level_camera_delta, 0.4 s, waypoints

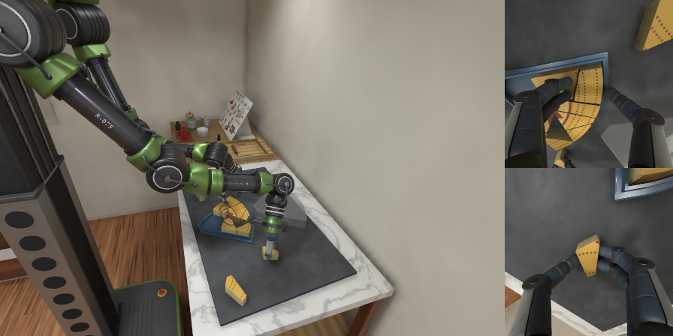R 88 661 588, 0 100 0, 23 0 97, 25, tips 0 -22 145, 12 22 147, -12 19 146. L -61 636 844, 0 100 -1, 74 1 67, 48, tips 0 34 145, 12 -31 147, -12 -33 146. Base. Camera 1585, 2 50 87, 100 -4 0

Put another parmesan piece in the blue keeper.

R500500500500500500496t500502499i500497499m500497500 L500476507499471498502t500501500i500498500m500499500 B500500500
